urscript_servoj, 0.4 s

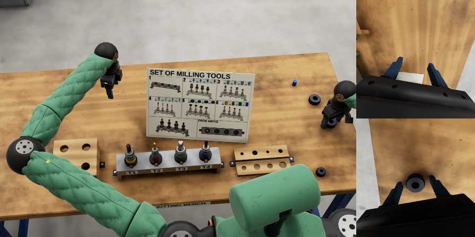R joints 88 70 -97 113 -95 81 -161, 682 -429 815, 0 0 -100, -40 92 0, 70. L joints 110 62 -111 95 -81 85 108, 803 476 952, 0 0 -100, 97 -23 0, 65. Torso joints 566. Base. Camera -387 272 2426, 57 -3 -82, -5 -100 0
servoj([1.5345, 1.2268, -1.6964, 1.9718, -1.6503, 1.4191, -2.8017]) # right
rq_move(93) # right
servoj([1.9122, 1.0742, -1.9380, 1.6496, -1.4192, 1.4837, 1.8769]) # left
rq_move(103) # left
set_torso([0.566])
set_base([0.000, 0.000, 0.0000])

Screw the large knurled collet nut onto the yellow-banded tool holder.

servoj([1.5348, 1.2268, -1.6960, 1.9716, -1.6493, 1.4201, -2.8022]) # right
rq_move(186) # right
set_base([0.000, 0.000, 0.0002])
